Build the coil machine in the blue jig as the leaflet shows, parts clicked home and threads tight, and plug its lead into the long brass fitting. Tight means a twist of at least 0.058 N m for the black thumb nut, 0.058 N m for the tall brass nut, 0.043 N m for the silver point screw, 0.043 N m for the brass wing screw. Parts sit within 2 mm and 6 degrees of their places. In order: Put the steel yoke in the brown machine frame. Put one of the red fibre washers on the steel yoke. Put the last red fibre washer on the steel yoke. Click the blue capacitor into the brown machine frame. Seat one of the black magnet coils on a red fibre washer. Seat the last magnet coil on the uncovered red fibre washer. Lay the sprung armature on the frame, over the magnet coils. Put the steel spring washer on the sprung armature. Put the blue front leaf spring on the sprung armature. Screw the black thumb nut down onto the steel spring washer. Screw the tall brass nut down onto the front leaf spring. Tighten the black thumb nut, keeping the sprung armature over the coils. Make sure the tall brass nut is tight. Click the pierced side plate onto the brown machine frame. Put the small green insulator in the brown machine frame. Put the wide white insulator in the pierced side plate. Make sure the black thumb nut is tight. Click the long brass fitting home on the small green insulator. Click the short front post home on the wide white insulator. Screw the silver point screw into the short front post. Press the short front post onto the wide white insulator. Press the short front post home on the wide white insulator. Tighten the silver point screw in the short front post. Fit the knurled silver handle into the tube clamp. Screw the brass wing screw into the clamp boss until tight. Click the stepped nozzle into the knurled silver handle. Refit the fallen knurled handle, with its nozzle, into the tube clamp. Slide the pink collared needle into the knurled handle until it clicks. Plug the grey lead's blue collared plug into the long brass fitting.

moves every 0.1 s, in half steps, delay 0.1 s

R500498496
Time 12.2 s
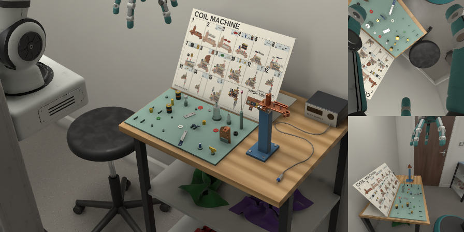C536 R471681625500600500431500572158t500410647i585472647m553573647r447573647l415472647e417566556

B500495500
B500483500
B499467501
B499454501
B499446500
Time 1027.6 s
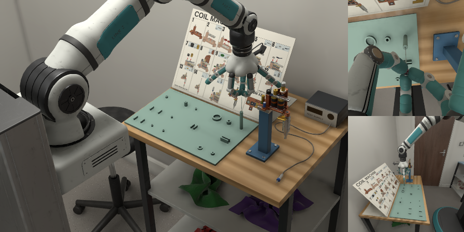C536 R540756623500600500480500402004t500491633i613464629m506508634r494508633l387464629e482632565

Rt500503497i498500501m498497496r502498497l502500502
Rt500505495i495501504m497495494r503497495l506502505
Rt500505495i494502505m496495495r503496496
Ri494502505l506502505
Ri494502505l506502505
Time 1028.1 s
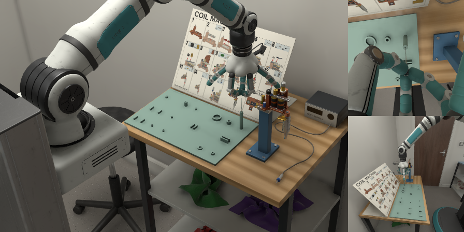C536 R540756623500600500480500402003t500491632i608465633m506508633r494508632l393465634e482632565

Rt500504497i494502505l506502505
Ri494502504l506502504
Ri494502504l506502504
R498494498i493502504m497495496l507502504
R498486498i493502504l507502504
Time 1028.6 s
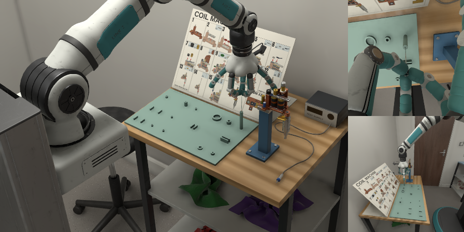C536 R540756623500600500480500402003t500491632i599468640m506508633r494507632l402468641e482632565

R500476496i493502504l506502503
R500466496i493502504l505502503
R500448498l505501502
R500424498
R501408486500502500500
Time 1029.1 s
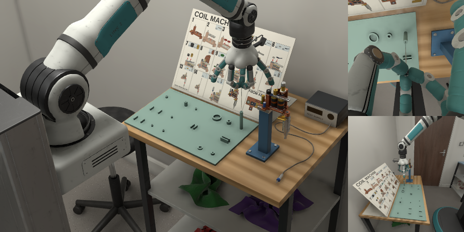C536 R540745623500600500480500402003t500491632i590471645m506508633r494507632l411471645e480625563

R502406462500504502500
R504414436500510502500
R505424416500516500500
R506430407500522500500
R510432405500526500500
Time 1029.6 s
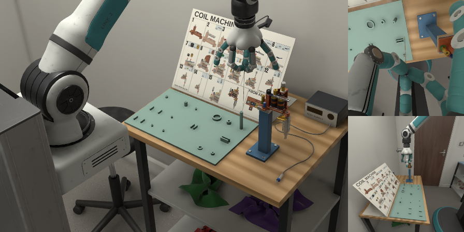C536 R540725609500600500472500404003t500491632i589471645m506508633r494507632l411471645e475611553

R516432405498526502500
R524432408498524502500
R539432415498520500500
R555432424498512500500
R566438438500506500500
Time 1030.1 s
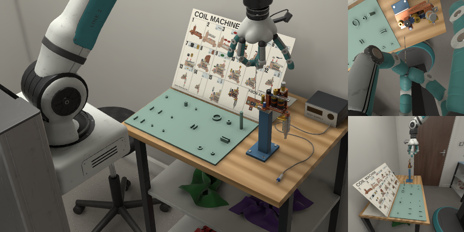C536 R549705584500600500452500412003t500491632i589471645m506508633r494507632l411471645e471597536

R569446451
R556464464
R535488478498500500500
R515500489
R504502494
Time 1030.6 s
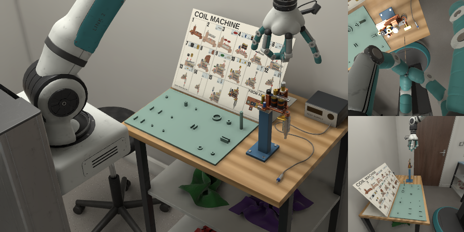C536 R561698576499600500451500413003t500491632i589471645m506508633r494507632l411471645e476599533

hold
R498498498
hold
hold
hold
R498498500
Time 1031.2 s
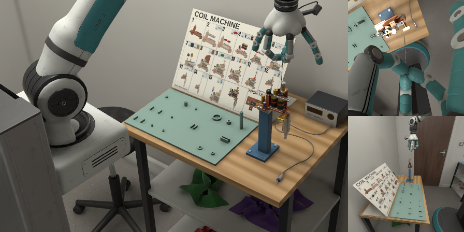C536 R562698576500600500451500413003t500491632i589471645m506508633r494507632l411471645e476600533

hold
hold
hold
R515500513498500500500
R532502526
R534504526498500500500
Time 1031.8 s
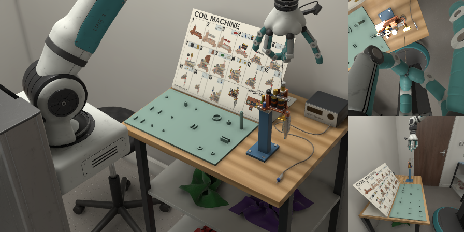C536 R563698577500600499451499413003t500491632i589471645m506508633r494507632l411471645e477601534

R523502517498500500500
hold
R500498500
hold
hold
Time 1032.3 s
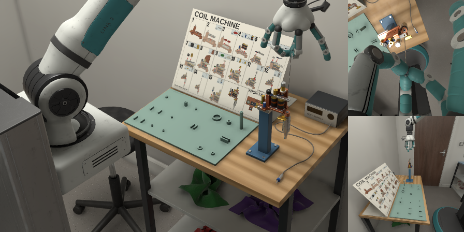C536 R568699581499600498451498413003t500491632i589471645m506508633r494507632l411471645e482606537

R500500500t500504498m495496496
R500500500
R500502500
R500504498
hold
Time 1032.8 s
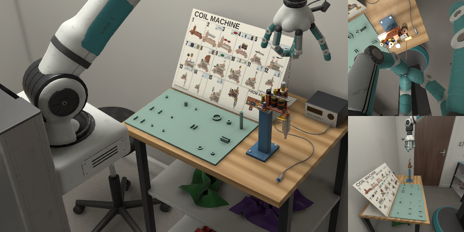C536 R568699581499600498451498413003t500491633i589471645m505508633r494507632l411471645e482607537

hold
Rt500504497m498496497r503498498
Rt500503497
Rm499496497l499500500
R498494498i501500499
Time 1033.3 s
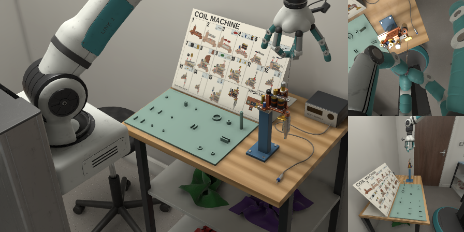C536 R569700581499600498451498413003t500491633i589471645m505508633r494507632l411471645e482607537

R498492500
R502492506
R507496514
R507498516
R505500512
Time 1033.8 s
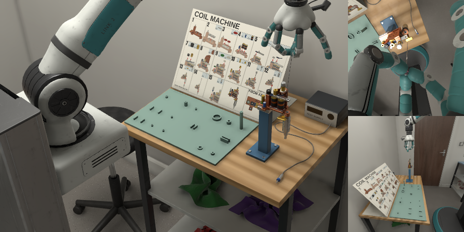C536 R569699583499600498451498413003t500490632i590471644m506508633r494507632l410471645e483608538

R502498504
hold
hold
hold
R504500502
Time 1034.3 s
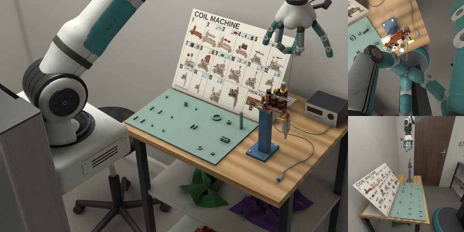C536 R570699585499600498451498413003t500490632i590471644m506508633r495507632l410471645e484609539

R506500504
R504502502r501498499l499500499
R500502500
R500504498
R498506498
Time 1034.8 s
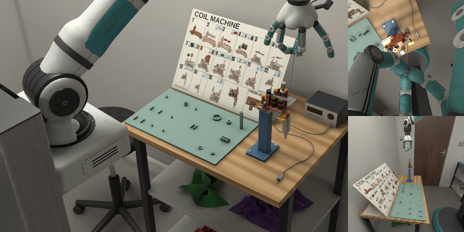C536 R571700586499600498451498413003t500490632i590471644m506508633r494507632l410471644e485611540

R498506498
R498506498
R498506498
R498508496
hold
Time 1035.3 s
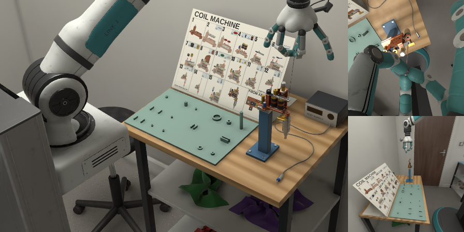C536 R571702586499600498451498413003t500490632i590471644m506508633r494507632l409471644e485611540

R500500498
hold
hold
R496498494502500498500
R491500491506500496500t500504497m499497498
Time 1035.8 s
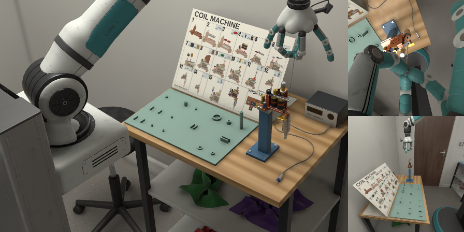C536 R571703586499600498451498413003t500490632i590471644m506508633r494507632l409471644e485612540

R491502489508500495500
R491504489508500494500
R491508489508500494500
R491510489508500494500
R491512489508500495500
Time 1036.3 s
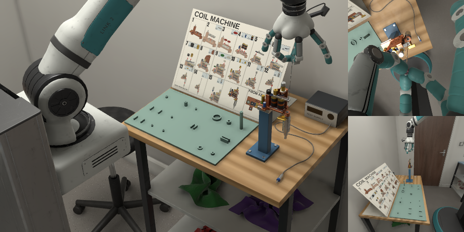C536 R569705583505600505451507413003t500491632i590471644m506508633r494507632l409471644e481605536

R491512491506500496500
R494514492504500496500
R496512494504500498500
R498510496
R500508498
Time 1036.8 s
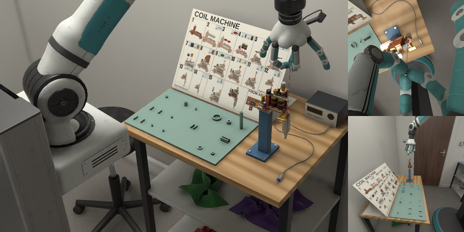C536 R568708582508599509451511413003t500491632i590471644m506508633r494507632l409471644e480604535

R498506498
R498502498
R498500498
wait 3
R500500496
R500502496
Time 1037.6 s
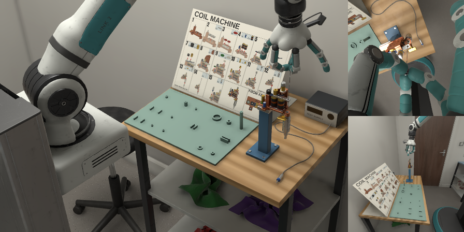C536 R568710582508599509451511413003t500491632i590471644m506508633r494507632l409471644e481604535

R498504496
R498504498
R498504498
R498504498
R498504498
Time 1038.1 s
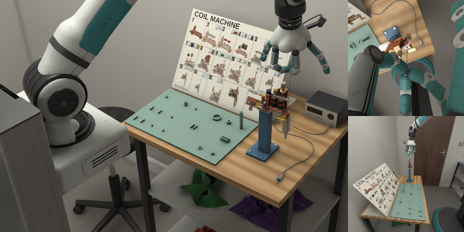C536 R568711581508599509451511413003t500491632i590471644m506508633r494507632l409471644e481605535

hold
hold
hold
R498516498
R498534498
R498548498
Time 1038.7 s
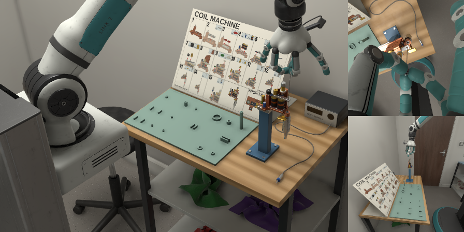C536 R568714581507599509451511413003t500491632i590471644m506508633r494507632l409471644e482606536

R500548498
R498538498
R498522498
R498508498
hold
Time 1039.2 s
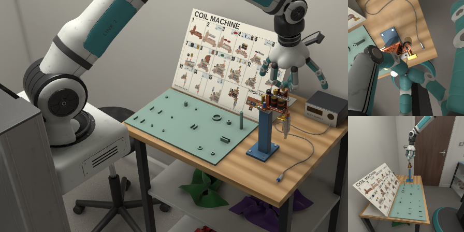C536 R568724581507599509451511413003t500491632i590471644m506508633r494507632l409471644e485609537

hold
R500500498
R500502498
R498504498
R498504498
R498504498
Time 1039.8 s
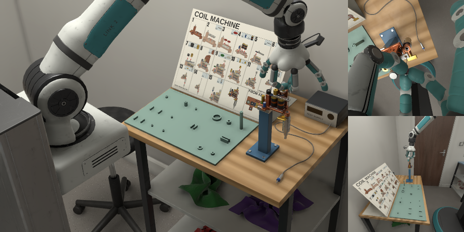C536 R568725581507599509451511413003t500491632i590471644m506508633r494507632l409471644e485610537

R498502498
R498502498
R498502498
hold
hold
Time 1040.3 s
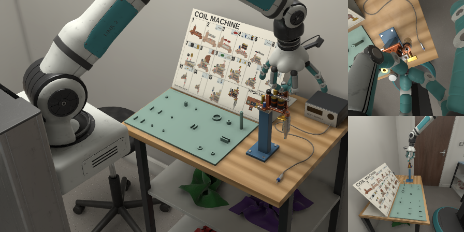C536 R568726581508599509451511413003t500491632i590471644m506508633r494507632l409471644e486610537

hold
R500500500
R500502502
R500506500
R500508498
R498508498
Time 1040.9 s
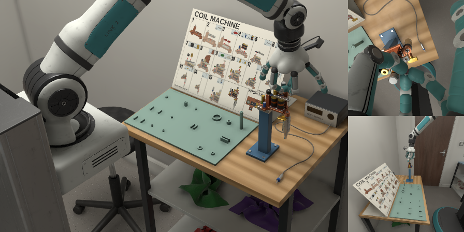C536 R569728582507599509451511413003t500491632i590471644m506508633r494507632l409471644e486611537

R498508498
R498510498
R500510498
R500510498
R498510498
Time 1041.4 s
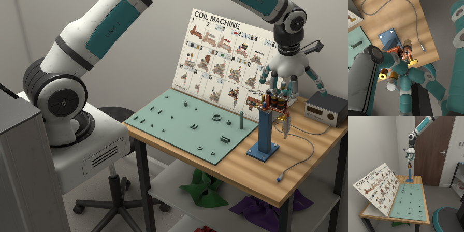C536 R569731582507599509451511413003t500491632i590471644m506508633r494507632l409471644e487612538

R498508498
R498508498
R498508498
R498508498t500505496
R500506500
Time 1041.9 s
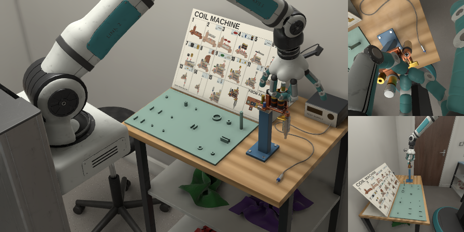C536 R569733581507599509451511413003t500491632i590471644m506508633r494507632l409471644e488613538

R500506500
R498504498
R498502498
R498500498
hold
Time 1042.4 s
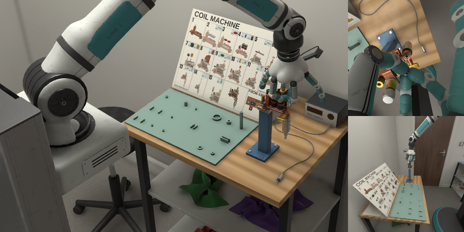C536 R569735582507599509451511413003t500491632i590471644m506508633r494507632l409471644e489614539

hold
R500498498
hold
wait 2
R498500496
R498502496
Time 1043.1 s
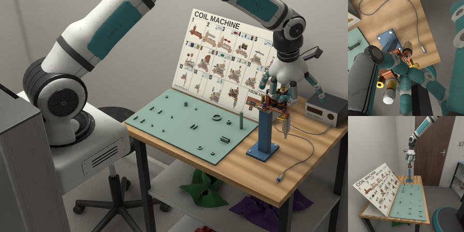C536 R569735582508599509451511413003t500491632i590471644m506508633r494507633l409471644e489614539

hold
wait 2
Rt500502498m499499499r501499499
Rt500501500m500499500r500499500
Rt500499500m500501500r500501500
Rm501501500r499501500
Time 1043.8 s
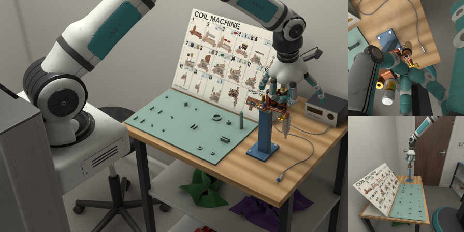C536 R568736581508599509451511413004t500490633i590471644m507508633r494508633l409471644e489614539

Rt500499499
Rt500499499m501501500r499501500
Rt500496500m502503500r498503500
Rt500497500r498504500
Rr499502500
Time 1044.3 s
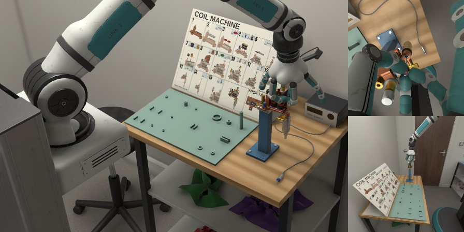C536 R568736581508599509451511413010t500487632i590471644m508510633r492510633l409471644e489615539

Ri509497495l491497495
Ri516495491l488496493
Ri516495490l484495489
Ri512496491l486496490
Rl490497492
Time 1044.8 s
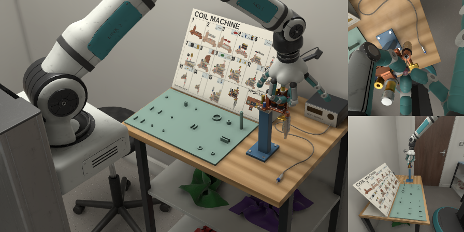C536 R568736581507599509451511413013t500486632i606466635m509512633r491511633l396466636e489615539

Ri506498495l494498495
R498498500498500502500
R498496500492502506500i506498495l498499499
R498496500489502509500
R500496500489502511500
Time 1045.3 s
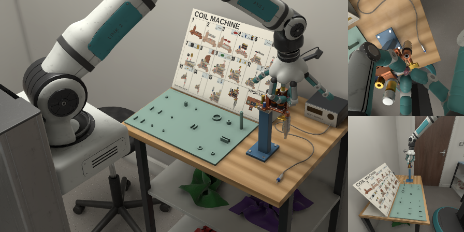C536 R568735582505600507450508414013t500486632i610464631m509512633r491511633l388464629e489616539

R498496498491502509500
R498498498
hold
hold
Rt500501500m498498499r501499500
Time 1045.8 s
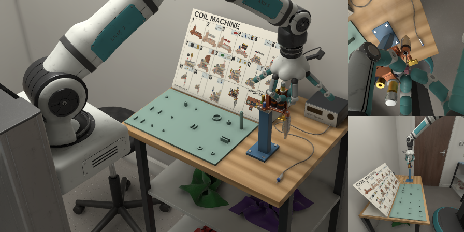C536 R568735581500600500449500414012t500486632i613463629m509511633r492511633l387463629e491619541

Rt500504500m496496499r503496500
Rt500504501
Rt500504501m497496500r503496500
Rt500505500m497496500r504496500
Rt500501499m499499499r501499499
Rt500505495i498501502m496496495r504496495l502501502
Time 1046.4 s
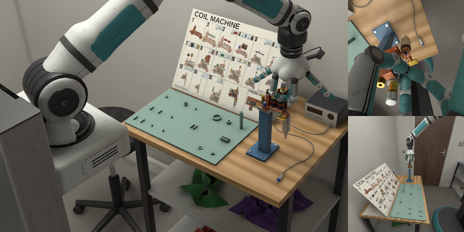C536 R568735582500600500449500414003t500491634i613463629m506508634r493507634l387463629e491619541

Rt500509491i495501504m494492491r507493491l505501504
Rt500512489i494502505m492490489r508491489l506502505
Ri494502505l506502505
Rt500511491i494502505r509491491l506502505
Ri494502505l506502505
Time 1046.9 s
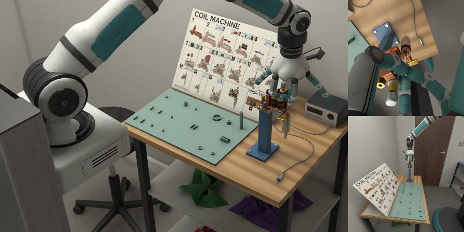C536 R568735582500600500449500414002t500492631i606466635m506507632r493506632l394466635e491619541

Ri494502504r509492491l506502504
Rt500509492i494502504m493492492r508493492l506502504
Rt500507494i494502504m494493494r507495494l506502504
R498500498i493502504l507502504
R498502498
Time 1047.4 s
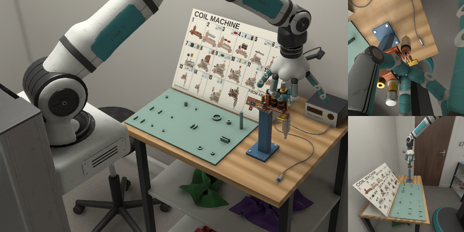C536 R568735582500600500449500414002t500492632i597469642m506507633r494506632l403469642e491619541

R498504498
Rt500508494i497501502m493493493l504501502
R500506498t500509493i497501502m492492491r508493492
Rt500510492i497501501m492491490r509492491l503501501
Rt500511492i499500500m491490490l502501501
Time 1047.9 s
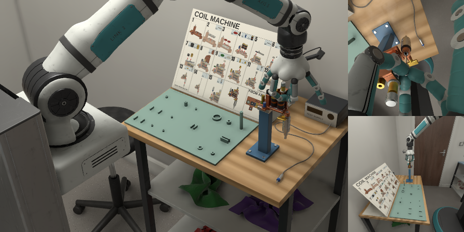C536 R568735582500600500449500414002t500492631i590471645m506507632r493506632l410471645e491619541

Rr510492491
Ri499500500
hold
R498508496
R498510496
R498512496
R498514496
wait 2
R500514496
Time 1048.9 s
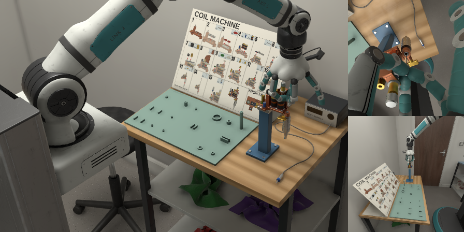C536 R568736582500600500449500414002t500492631i589471645m506508632r493507632l410471645e491619542

hold
R500516496
R500518496
Rt500511490m492490490r509491490
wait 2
R500510496
R500504496
R500498496
R500492496
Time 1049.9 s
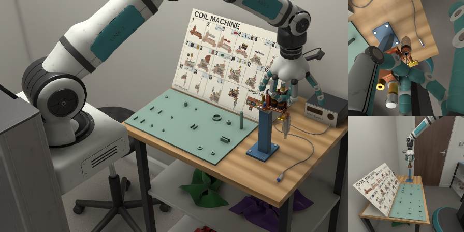C536 R568736582500600500449500414002t500492631i589471645m506508632r493507632l410471645e491620542

R500492496
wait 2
R500492496
hold
R500492498
hold
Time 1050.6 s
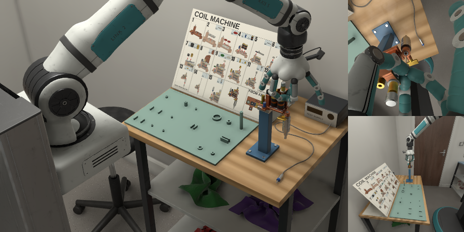C536 R568735582500600500449500414002t500492632i589471645m506507632r493506632l410471645e491619541

hold
Rt500506495m496495496r505495496
Rt500499500m500499500r500499500
Rm501500500r500501500
Rm501501499r499501499
R498500498t500499500m501501499
Rt500498500m501502499r499501499
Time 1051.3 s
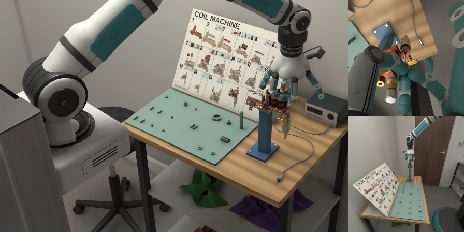C536 R568735581500600500449500414004t500491632i589471645m507508632r492507632l410471645e491619541

Rt500496500m502503500r498503500
Rt500496500i503499499r498504500l497499499
Rr498503500
Ri509497495r500502500l491497495
Ri513496492l489496493
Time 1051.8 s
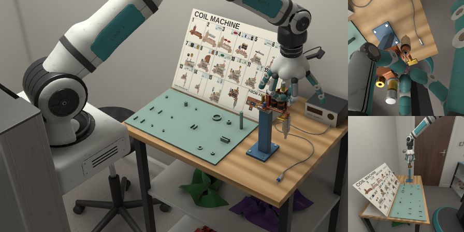C536 R568735581500600500449500414012t500487632i593470643m509511632r490511632l407470644e491619541

Ri514496491l488496492
Rt500499500i514496490l489497492
Rt500499500i510497492l490497492
Rt500499500l492498493
Rt500500501i503499497l495498495
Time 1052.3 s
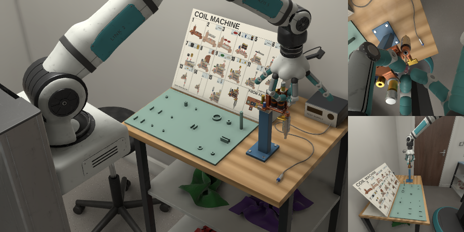C536 R568735581500600500449500414013t500486632i611464631m509511632r491511632l390464632e491619541

Rl497499497
hold
hold
R500486498
R500474498
R500464498
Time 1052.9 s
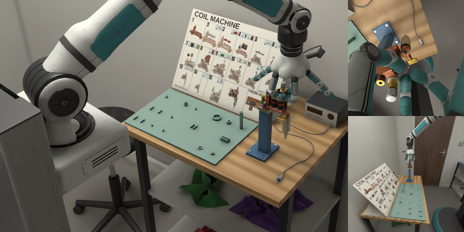C536 R568733581500600500449500414013t500486633i612464630m509511632r491511632l387463629e491618541

R498456496
R500434498500496500500
R500420498500488500500
R498432496500462500500
R495456492498436502500
